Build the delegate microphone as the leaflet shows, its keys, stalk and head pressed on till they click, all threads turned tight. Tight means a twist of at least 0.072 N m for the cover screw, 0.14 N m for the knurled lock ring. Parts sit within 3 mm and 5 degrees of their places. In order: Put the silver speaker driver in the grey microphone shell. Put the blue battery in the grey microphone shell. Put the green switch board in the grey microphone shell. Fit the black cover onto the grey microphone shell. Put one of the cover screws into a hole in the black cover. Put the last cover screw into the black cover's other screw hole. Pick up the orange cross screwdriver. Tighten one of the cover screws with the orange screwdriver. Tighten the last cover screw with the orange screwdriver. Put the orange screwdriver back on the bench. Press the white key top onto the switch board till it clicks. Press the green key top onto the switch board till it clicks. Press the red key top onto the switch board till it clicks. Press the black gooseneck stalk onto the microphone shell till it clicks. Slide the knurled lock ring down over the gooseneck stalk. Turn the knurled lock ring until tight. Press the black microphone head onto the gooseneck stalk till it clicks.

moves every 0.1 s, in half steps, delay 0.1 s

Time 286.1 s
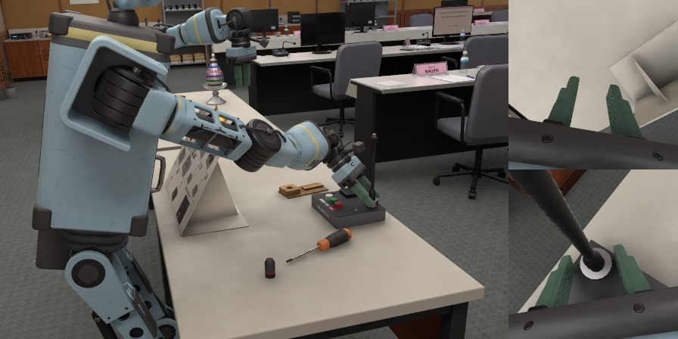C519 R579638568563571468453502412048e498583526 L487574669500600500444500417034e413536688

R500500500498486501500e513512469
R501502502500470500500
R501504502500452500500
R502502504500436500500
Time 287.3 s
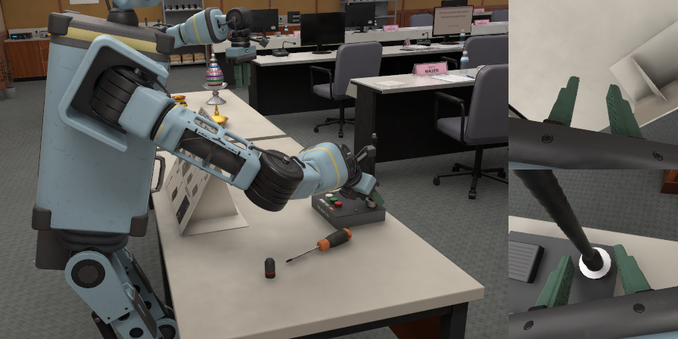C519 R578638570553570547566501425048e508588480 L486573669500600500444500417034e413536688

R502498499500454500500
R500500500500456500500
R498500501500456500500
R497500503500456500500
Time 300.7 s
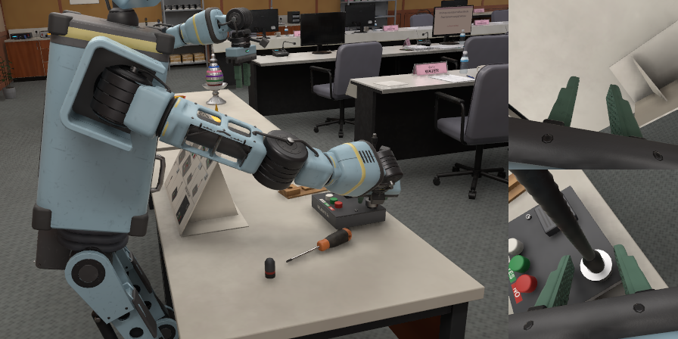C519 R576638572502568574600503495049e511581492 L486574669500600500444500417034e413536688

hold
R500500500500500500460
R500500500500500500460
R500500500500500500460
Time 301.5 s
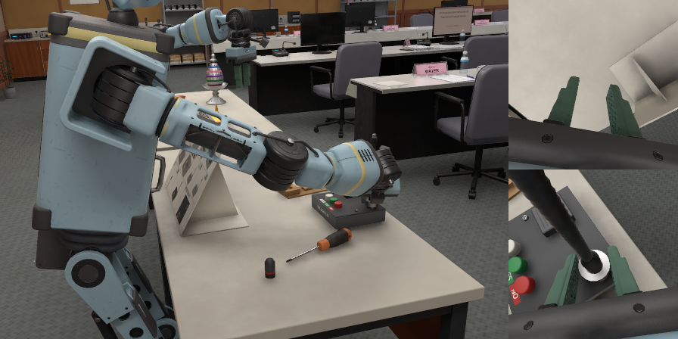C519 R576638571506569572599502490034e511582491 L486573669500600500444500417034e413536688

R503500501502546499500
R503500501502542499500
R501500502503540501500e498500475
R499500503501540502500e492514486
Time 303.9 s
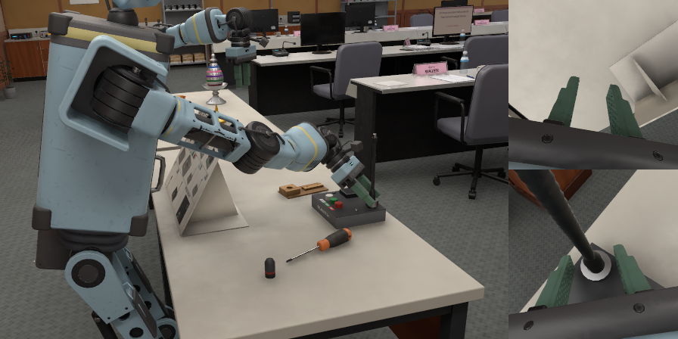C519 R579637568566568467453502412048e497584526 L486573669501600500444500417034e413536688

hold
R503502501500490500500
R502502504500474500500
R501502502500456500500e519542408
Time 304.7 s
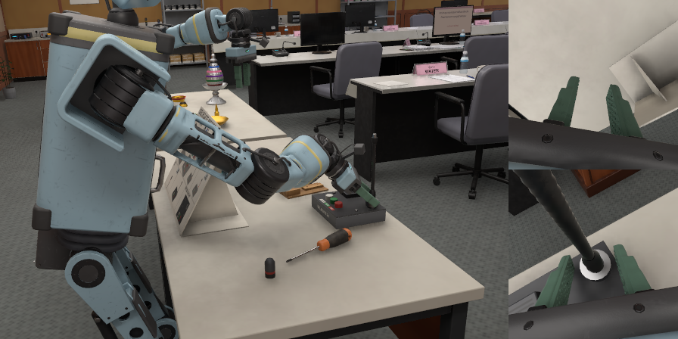C519 R579638569574568502502501400048e501594503 L486573669500600500444500417034e413536688

R498498505500440500500
R501498502500462500500
R499500503
hold
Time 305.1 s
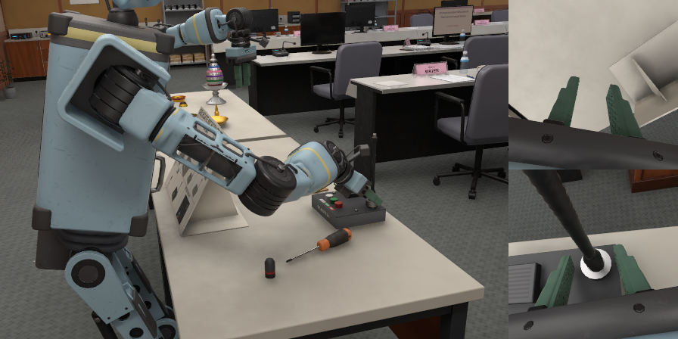C519 R579637570567568530540501408048e504593487 L486573669500600500444500417034e413536688

hold
R500500500502500499500
hold
hold
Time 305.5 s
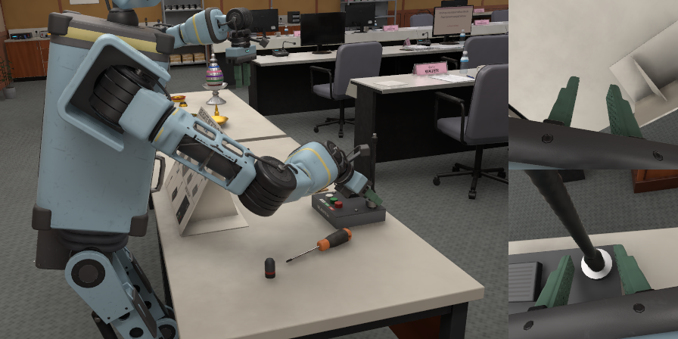C519 R578637570567567531540501409048e504593486 L486573669500600500444500417034e413536688

R502500499500500500460
R502500499498500501460
R500500500500500500460
R497500503500500500466
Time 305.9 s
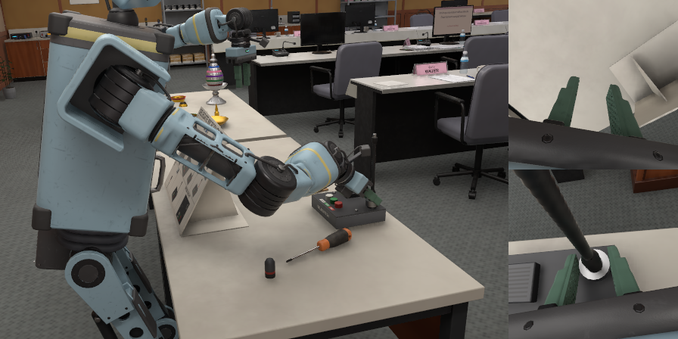C519 R579637569567568530540501408034e504593486 L486573669500600500444500417034e413536688

R499500503500502500500
R499500503500514500500
R501500502500532500500
R502502499500556500500
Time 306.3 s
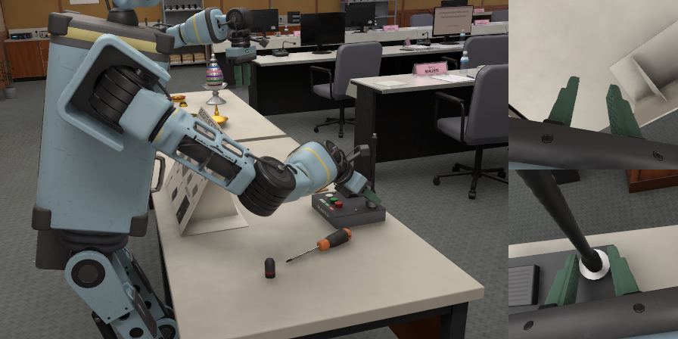C519 R579637569569568525533501406034e504594487 L486573669500600500444500417034e413536688

R501504497500572500500e486498598
R503504497500578500500
R503504497503574501500
R497504497503556501500
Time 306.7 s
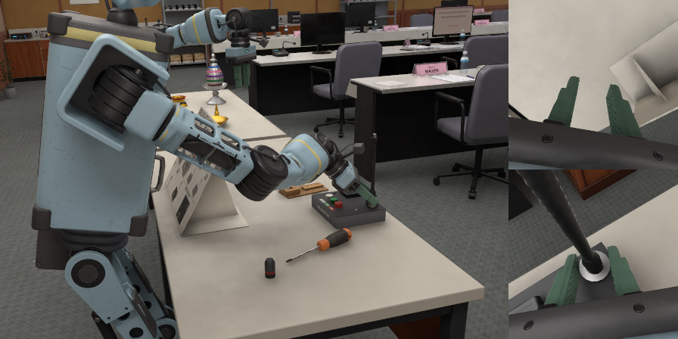C519 R579638568573567488484500401034e501593506 L486573669500600500444500417034e413536688

R496504500502538499500
R496504502502520499500
hold
hold
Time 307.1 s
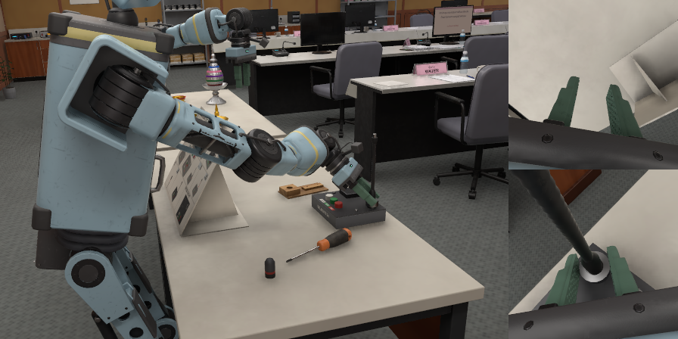C519 R579638568569567471461501408033e498588521 L486574669500600500444500417034e413536688

R497502503501500502515
hold
hold
hold
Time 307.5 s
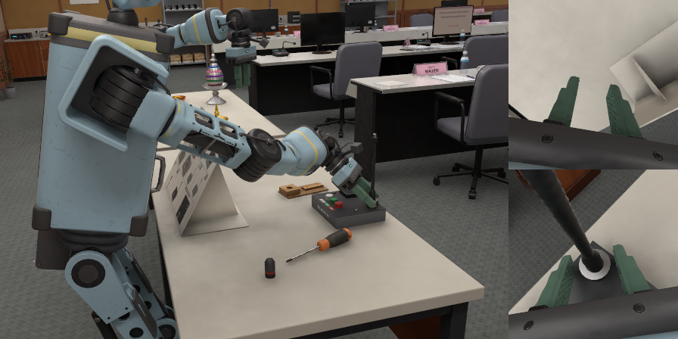C519 R579638568568567471461500408048e498588522 L486574669500600500444500417034e413536688

R502500499500498500500
R503500501500480500500
R502502504502456499500
R499504503502432499500e520538380
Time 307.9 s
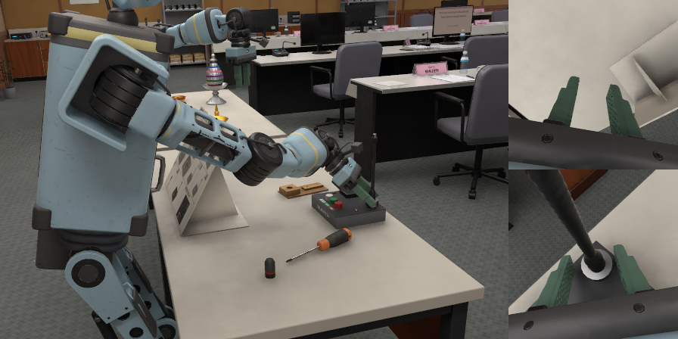C519 R579638569571567479470501404048e498589519 L486574669500600500444500417034e413536688

R498502505500416500500
R496500506500418500500
R494502507500436500500
R498498505502460499500
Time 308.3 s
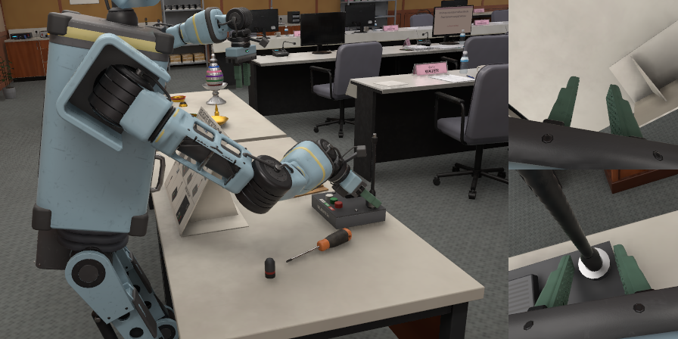C519 R579638569571567519526501403048e502595493 L486573669500600500444500417034e413536688

hold
R501500502501496502500
hold
R500500500500500500500
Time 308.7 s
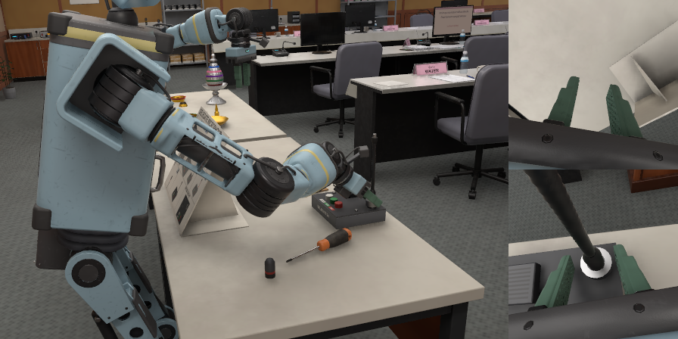C519 R578638570568567529537502407048e503594487 L486573669500600500444500417034e413536688

R500500500500500500460
R500500500500500500460
R502500499500500500460
R498500505500500500466
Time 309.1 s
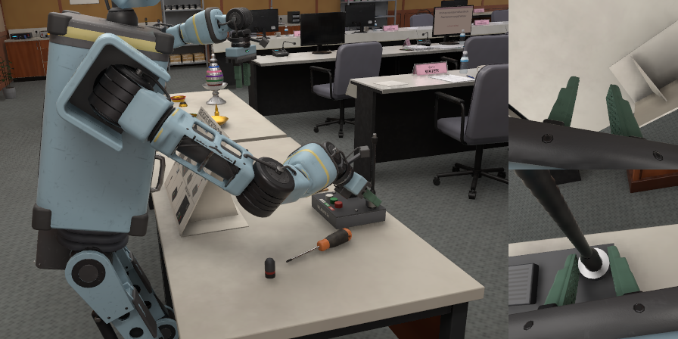C519 R579638569568567528537501407034e503594487 L486573669500600500444500417034e413536688

hold
hold
R499500503502506499500
R499500503502518499500
R501500502500538500500e496504545
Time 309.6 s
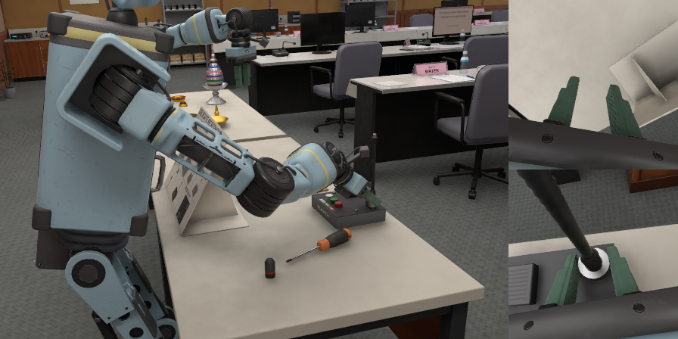C519 R579638569569567527536501407034e503594488 L486573669500600500444500417034e413536688

R502500499501558502500
R501500497501570502500
R502500495502574499500
R500500496502562499500
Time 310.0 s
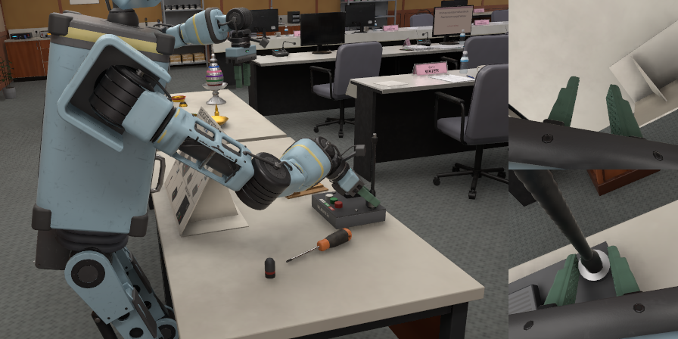C519 R579638569574567500500501400034e501595501 L486573669500600500444500417034e413536688

R497500497502544499500
R497498499502526499500
hold
hold
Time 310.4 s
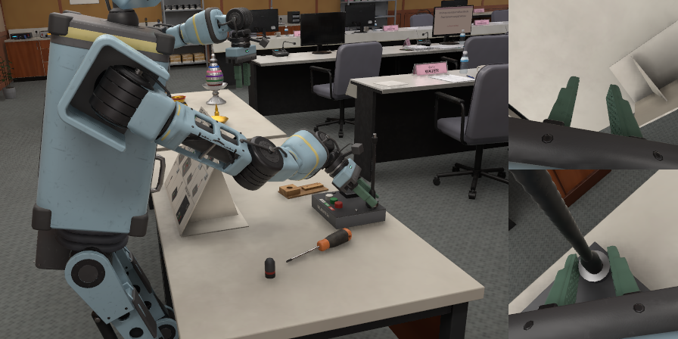C519 R579638568570567477467501405034e498590517 L486573669500600500444500417034e413536688

R498498501500502500500
hold
R498498501500502500519
hold
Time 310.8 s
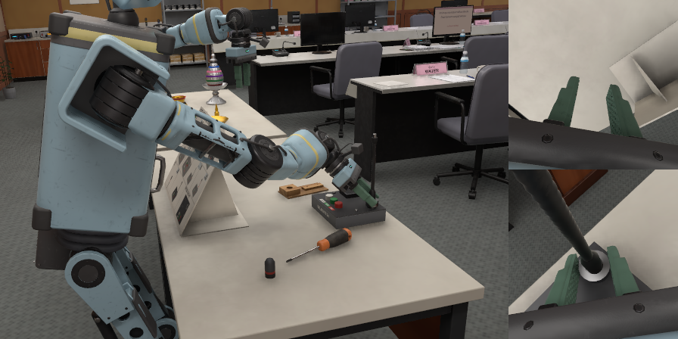C519 R579638568570567476466501406034e498590518 L487573669500600500444500417034e413536688

hold
hold
R496498502
R487488505
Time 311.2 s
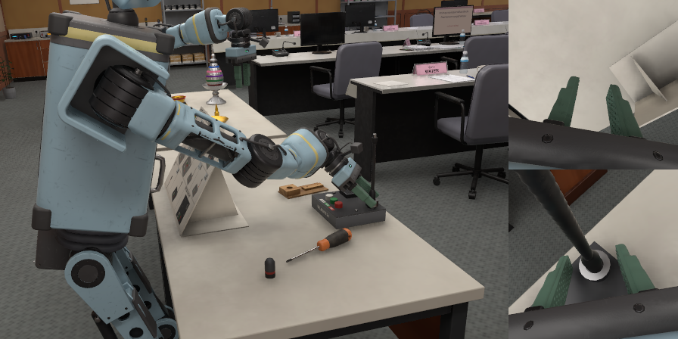C519 R579638568570567475466501406053e498590518 L486573669500600500444500417034e413536688

R470474506501498502500
R452464504502494504500e505518459
R441468487503488507500e506526435
R438482465504480516500e505534412
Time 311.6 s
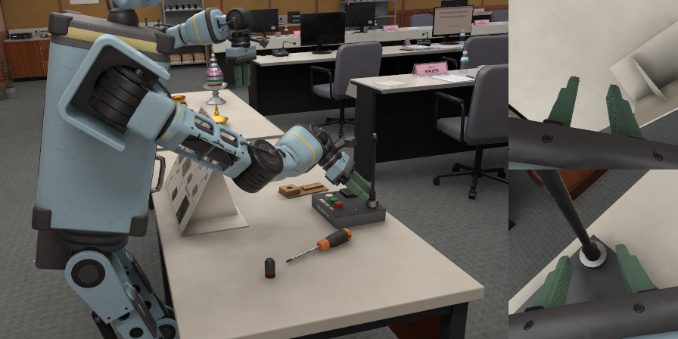C519 R573633569570568477467501405053e499592513 L486574669500600500444500417034e413536688

R437496446504474520500e500536394
R430502429503468524500
R424504419503464529500
R419506412499462530500
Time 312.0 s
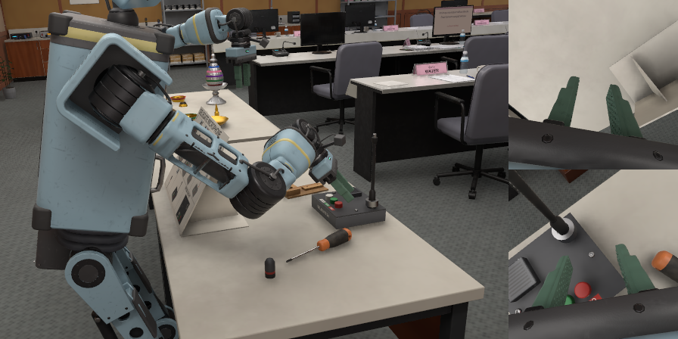C519 R559630559563577492485501401053e499600492 L486574669500600500444500417034e413536688

R416506409498460531500e479502375
R415506407496458532500e478490375
R414504405496458532500e474482383
R412504404492460533500e471476391
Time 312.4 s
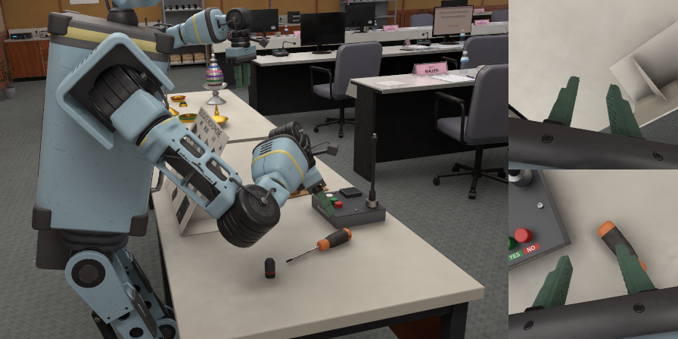C519 R541631540545589507515500401053e494601465 L486573669501600500444500417034e413536688

R413504403489460532500e471466397
R413504403488460529500
R413504402486458529500
R418502404483460528500
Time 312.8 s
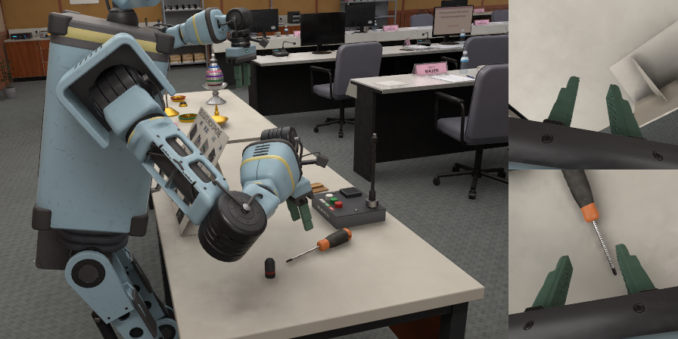C519 R523632519521597510544500410053e488594442 L486574669500600500444500417034e413536688

R424500408482464525500
R441500429486472519500
R462500455492482512500
R483502479496492506500
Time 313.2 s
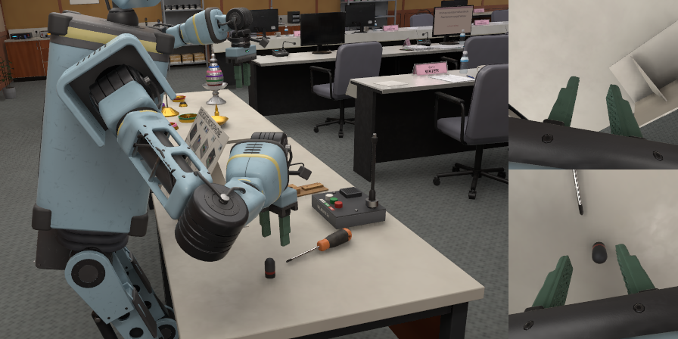C519 R507632501503600502566499425053e481585427 L486573669500600500444500417034e413536688

hold
hold
hold
R499510498498500501495
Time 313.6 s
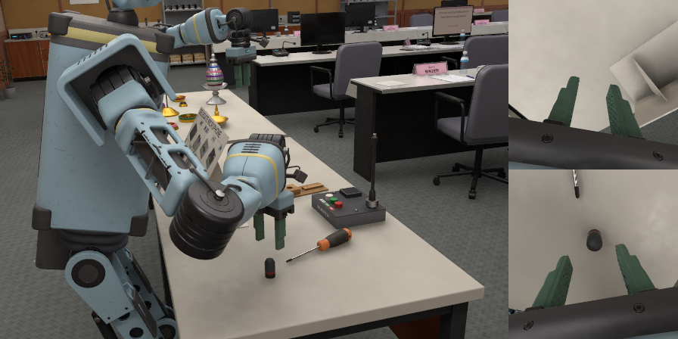C519 R505632498500600500568500427053e480583425 L486574669500600500444500417034e413536688

R498522496
R498536496
R498544496
R499544498500498500500
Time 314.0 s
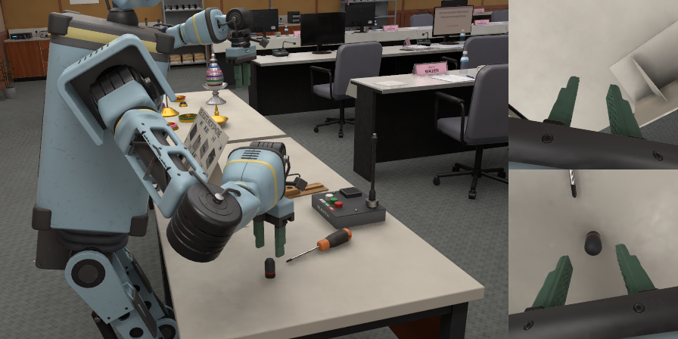C519 R505638498500600499568500427053e479584425 L486573669500600500444500417034e413536688

R500538500
R500534500
R500532500
R500522500
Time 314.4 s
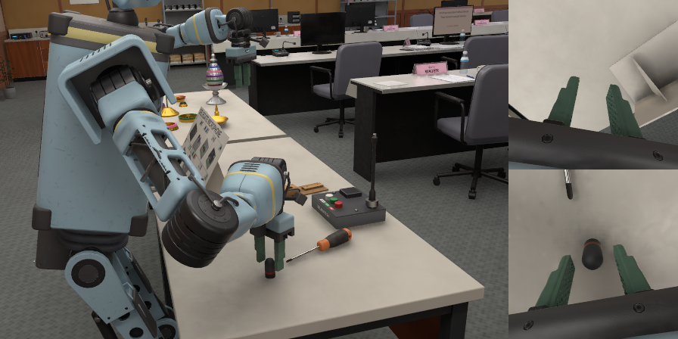C519 R505646497500600499569500428048e477587426 L486573669500600500444500417034e413536688

R500512500
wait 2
R500500500
hold
R500500500500500500460
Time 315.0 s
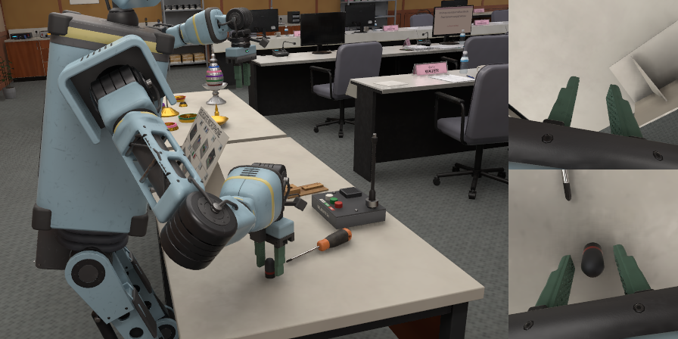C519 R505648498500600499569500428048e477588426 L486573669500600500444500417034e413536688

R500500500500500500460
R500500500500500500461
hold
R500498500
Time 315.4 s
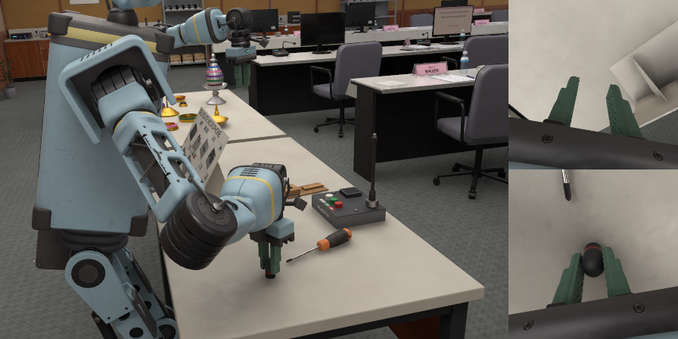C519 R505648498500600499569500428023e477588426 L486573669500600500444500417034e413536688

R502490499
R506476500
R526456500500504500500
R549438504500506500500
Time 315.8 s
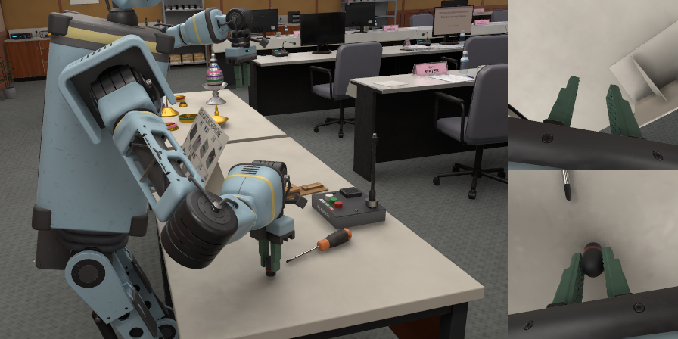C519 R505646497500600499569500428023e477587426 L486573669500600500444500417034e413536688

R573426505501506502500
R590420504500506500500
R597418506500508500500
R597418506500510500500e558474537
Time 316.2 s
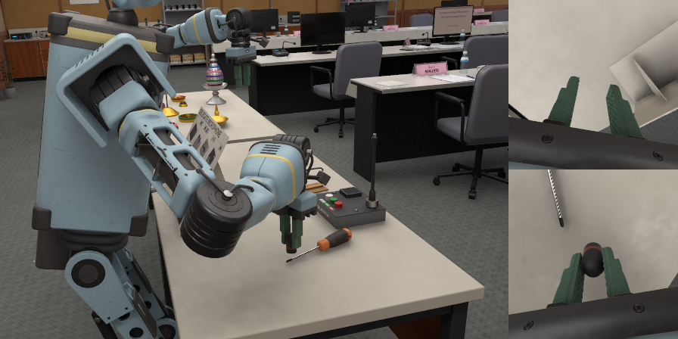C519 R519631498500600500566500425023e485584430 L486573669500600500444500417034e413536688

R597418506500508500500e562454535
R597418506499508498500e563438533
R599416505499508498500e559428534
R597420504500508500500e554428538
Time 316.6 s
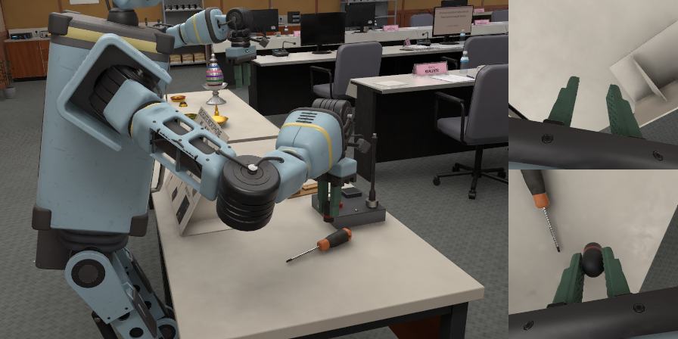C519 R540613500499600500561500421023e498575438 L486573669501600500444500417034e413536688

R599416505501508497500e551424542
R599418505499510498500e548426550
R599416505499510498500e544436562
R597416504499508498500e540442572
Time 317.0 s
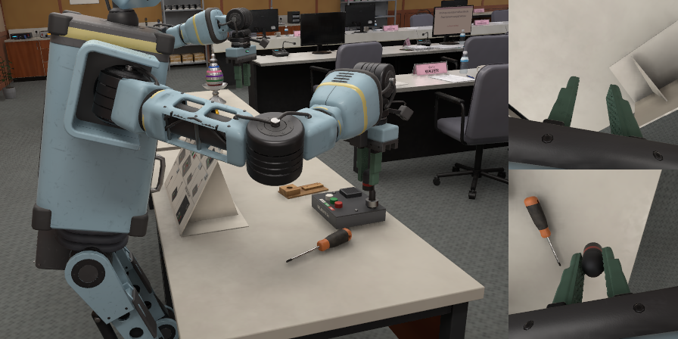C519 R561596501499600500556501417023e509559447 L486574669500600500444500417034e414536688

R586426504499508498500e533446575
R577436503499508498500
R564446502
R548464502499504498500
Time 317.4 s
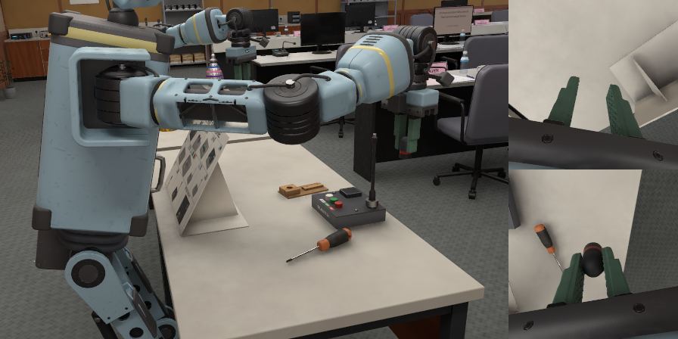C519 R580579502499600501551501414023e517547464 L486573669501600500444500417034e413536688

R529480501
R513492499
hold
hold
